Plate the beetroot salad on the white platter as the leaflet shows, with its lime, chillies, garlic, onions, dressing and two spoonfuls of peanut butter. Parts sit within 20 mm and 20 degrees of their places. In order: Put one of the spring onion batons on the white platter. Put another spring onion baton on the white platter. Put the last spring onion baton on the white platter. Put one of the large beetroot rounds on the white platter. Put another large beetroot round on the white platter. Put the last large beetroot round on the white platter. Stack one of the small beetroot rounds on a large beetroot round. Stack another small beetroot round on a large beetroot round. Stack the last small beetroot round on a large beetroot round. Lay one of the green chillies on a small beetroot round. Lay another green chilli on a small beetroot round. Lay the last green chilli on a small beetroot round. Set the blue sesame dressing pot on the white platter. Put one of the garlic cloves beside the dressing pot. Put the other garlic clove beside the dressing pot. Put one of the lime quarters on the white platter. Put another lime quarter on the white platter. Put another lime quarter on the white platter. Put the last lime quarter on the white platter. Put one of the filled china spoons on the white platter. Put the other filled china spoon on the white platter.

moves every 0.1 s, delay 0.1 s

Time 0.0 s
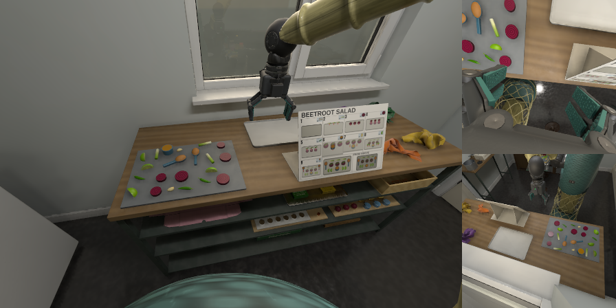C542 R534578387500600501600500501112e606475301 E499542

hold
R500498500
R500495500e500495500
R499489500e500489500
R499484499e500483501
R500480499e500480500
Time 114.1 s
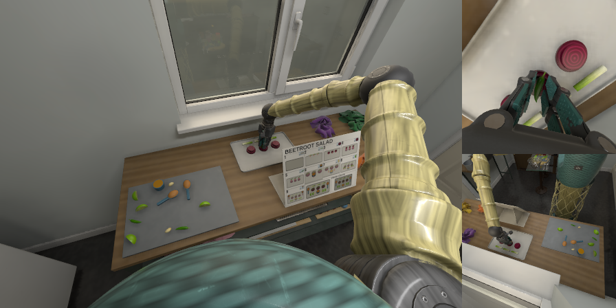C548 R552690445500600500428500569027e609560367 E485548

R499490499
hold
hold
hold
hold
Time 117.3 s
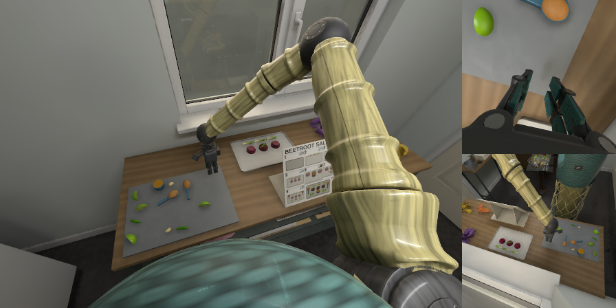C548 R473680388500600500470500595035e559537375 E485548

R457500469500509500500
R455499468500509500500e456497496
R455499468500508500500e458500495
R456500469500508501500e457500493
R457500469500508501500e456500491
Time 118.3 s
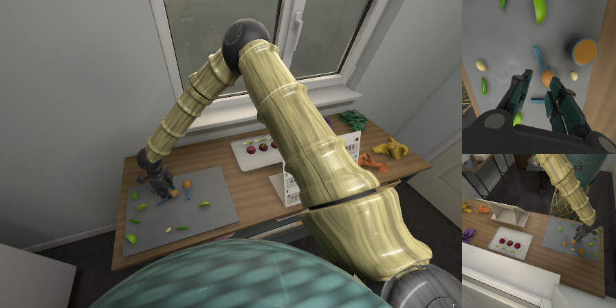C548 R425680354501600500503500600035e511536367 E485548

R456500469500508500500e460507484
R456502468500509500500e460508482
R457503469500508500500e460508480
R460505471500507501500e465513483
R464508474501505501500e478526494
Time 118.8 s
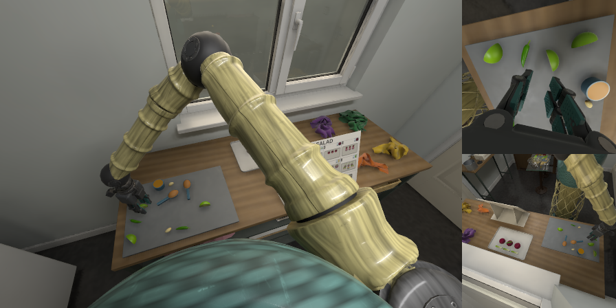C548 R401681336501600500518500598035e488540357 E485548

R472513479500503501500e488536502
R481516487500502501500e492535503
R490515494e496523502
R497512497e497514501
R500507498
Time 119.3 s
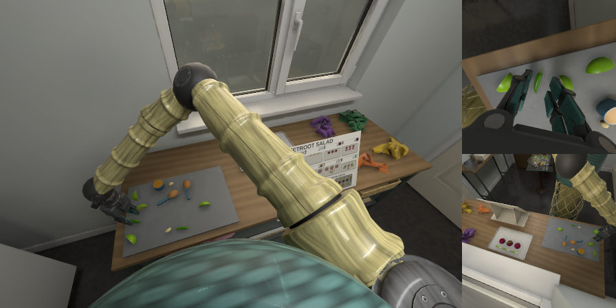C548 R390689328500600500523500597035e480557356 E485548

hold
hold
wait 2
R500500500
R501500501
hold
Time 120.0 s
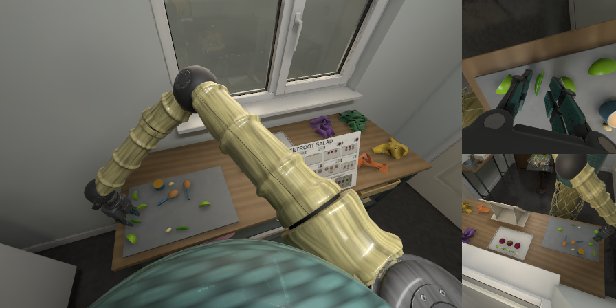C548 R390690328500600500523500597035e480557356 E485548

hold
hold
R501506499e501508502
R501512499500501500500e502517504
R501515500e506523507
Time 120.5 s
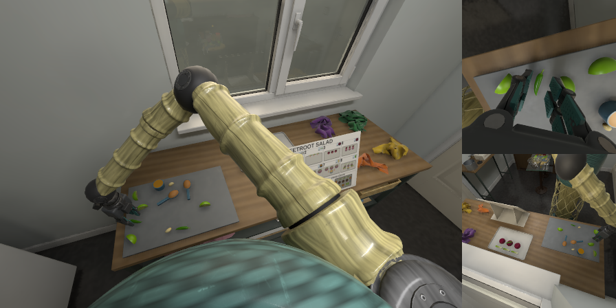C548 R391691328500600500523500597035e481560357 E485548

R500514501500500500500e504520505
R500512500
R500509499
R500505499
hold
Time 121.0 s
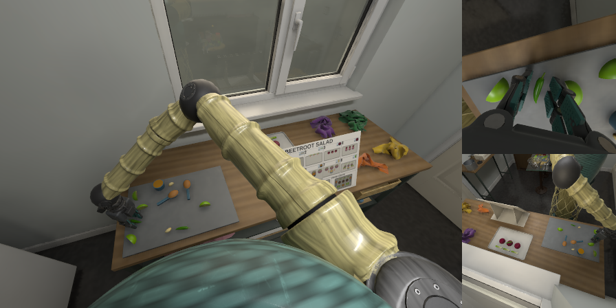C548 R391697329500600500523500597035e481566358 E485548

hold
R500501499
R500499499500500499490
R500498499500500500490
R500499499500500500477
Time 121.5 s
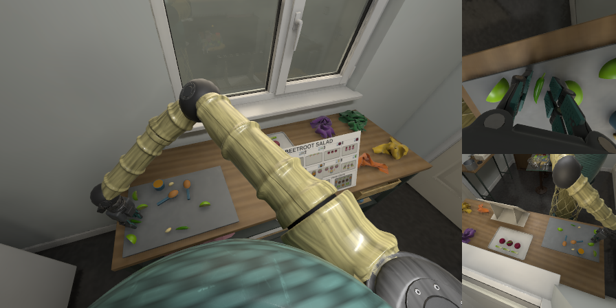C548 R391697328500600500523500597027e481565358 E485548

hold
hold
hold
R500499500
R500498500500500500497
R500497500
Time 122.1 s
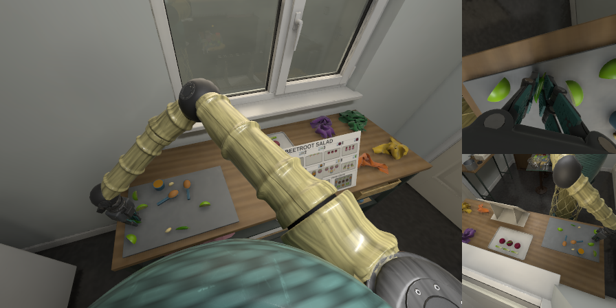C548 R391696328500600500523500597012e481565358 E485548

R500493500
R500488500
R500485500e504493502
R500484500
R500487500
